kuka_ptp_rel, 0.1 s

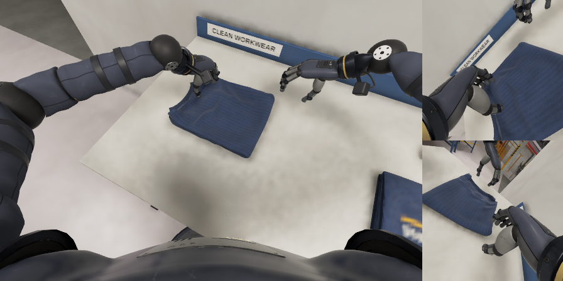R joints 64 65 -72 92 114 -48 -50, 554 -265 927, 9 17 -98, 47 86 19, 60, tips 15 9 125, 21 84 125, 4 84 125, -13 85 122, -28 87 109. L joints 71 30 -80 97 53 -56 31, 584 16 922, 7 -4 -100, -77 63 -8, 60, tips 15 -9 124, 21 -84 126, 4 -85 125, -13 -84 122, -27 -87 109. Torso joints 693. Base. Head 0 60. Camera 117 0 1387, 50 0 -87, 0 -100 0

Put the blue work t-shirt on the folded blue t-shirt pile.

R: PTP_REL {A1 0.10, A2 -0.73, A3 -0.04, A4 -0.62, A5 -0.28, A6 -0.02, A7 0.14}
R: GRIP(60.0)
L: PTP_REL {A1 -0.70, A2 -0.84, A3 0.08, A4 2.12, A5 -3.99, A6 -3.12, A7 5.82}
L: GRIP(60.2)
